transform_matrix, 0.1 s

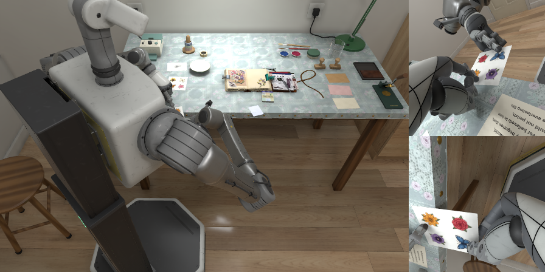R 328 160 750, -34 93 -9, 3 -9 -100, 0, tips 17 44 134, 19 55 136, 7 48 68, -11 46 60. L 396 285 752, 3 -15 -99, -18 97 -16, 0, tips 27 -85 101, 29 -112 133, 6 -44 70, -10 -41 64. Camera -190 -584 1666, 46 48 -75, 71 -70 0
right matrix: 0.939 0.032 -0.343 0.328 0.345 -0.087 0.935 0.160 0.000 -0.996 -0.093 0.750; gripper: 0.000; thumb: 0.017 0.044 0.134; index: 0.019 0.055 0.136; middle: 0.007 0.048 0.068; ring: -0.011 0.046 0.060
left matrix: -0.984 -0.175 0.028 0.396 -0.178 0.972 -0.153 0.285 0.000 -0.156 -0.988 0.752; gripper: 0.000; thumb: 0.027 -0.085 0.101; index: 0.029 -0.112 0.133; middle: 0.006 -0.044 0.070; ring: -0.010 -0.041 0.064

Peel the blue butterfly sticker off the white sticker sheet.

right matrix: 0.938 0.033 -0.344 0.327 0.345 -0.087 0.934 0.159 0.000 -0.996 -0.093 0.750; thumb: 0.017 0.050 0.132; index: 0.020 0.046 0.133
left matrix: -0.984 -0.178 0.029 0.396 -0.180 0.973 -0.141 0.286 -0.003 -0.144 -0.990 0.760; thumb: 0.027 -0.085 0.102; index: 0.028 -0.107 0.135; middle: 0.006 -0.044 0.069
